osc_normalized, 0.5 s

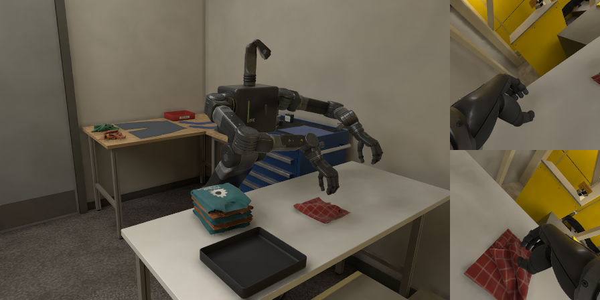R 494 44 900, 0 1 -100, 98 20 0, 23, tips 15 29 124, 21 66 125, 4 67 125, -13 68 122, -28 70 109. L 509 315 987, 17 1 -99, -99 -1 -17, 39, tips 14 -20 125, 21 -74 125, 4 -74 125, -12 -74 121, -28 -77 109. Base. Camera 1322 -1121 1482, -77 57 -29, 59 81 2

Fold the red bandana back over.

[-0.073, -0.012, -0.064, -0.010, -0.006, -0.440, 0.51, 0.001, -0.003, 0.002, 0.000, -0.001, 0.003, 0.001, -0.014, 0.000, 0.000, -0.006, 0.000, 0.000, -0.006, 0.000, 0.000, 0.000, 0.000, 0.000, 0.000, 0.000, 0.17, 0.000, 0.000, 0.000, 0.000, 0.000, 0.000, 0.000, 0.000, 0.000, 0.000, 0.000, 0.000, 0.000, 0.000, 0.000, 0.000, 0.000, 0.000]
